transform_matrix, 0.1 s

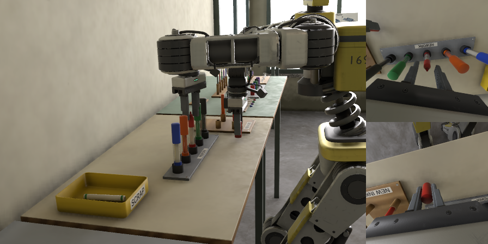R 270 -149 35, 0 0 -100, 3 100 0, 23. L 389 13 132, 0 0 -100, 37 93 0, 40. Base. Camera 73 1201 464, 27 -92 -28, -96 -26 -5
right matrix: -1.000 0.027 -0.001 0.270 0.027 1.000 0.001 -0.149 0.001 0.001 -1.000 0.035; gripper: 0.023
left matrix: -0.930 0.367 -0.003 0.389 0.367 0.930 0.003 0.013 0.004 0.002 -1.000 0.132; gripper: 0.040
base: 0.000 0.000 0.000

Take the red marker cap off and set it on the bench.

right matrix: -1.000 0.028 0.001 0.270 0.028 1.000 0.003 -0.149 -0.001 0.003 -1.000 0.024; gripper: 0.013
left matrix: -0.930 0.368 0.000 0.390 0.368 0.930 -0.001 0.013 -0.001 -0.001 -1.000 0.119
